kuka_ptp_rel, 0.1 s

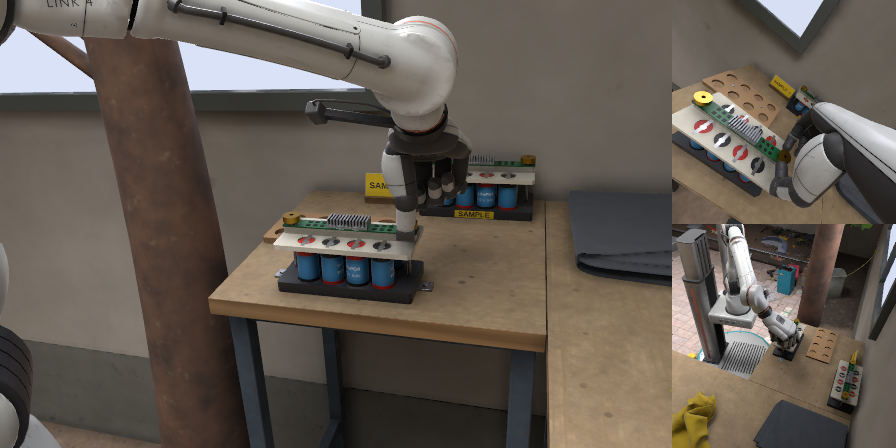R joints 62 8 102 24 62 -90, 433 -424 91, 5 2 -100, 99 -15 4, 10, tips 24 43 155, 25 88 158, 9 61 105, -14 57 93, -31 55 84. Torso joints 363. Base. Camera -345 -410 438, 91 11 -39, 9 -99 -7

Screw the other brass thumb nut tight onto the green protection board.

PTP_REL {A1 -0.41, A2 -0.93, A3 0.95, A4 -0.09, A5 -2.14, A6 2.72}
GRIP(7.1)
SET_thumb({thumb_x 0.0, thumb_y 6.4, thumb_z -1.9})
SET_index({index_x 1.0, index_y -6.7, index_z -1.7})
SET_middle({middle_x 0.1, middle_y -0.3, middle_z -2.2})
SET_ring({ring_x 0.1, ring_y 0.7, ring_z -1.7})
SET_little({little_x 0.8, little_y 0.0, little_z -1.0})
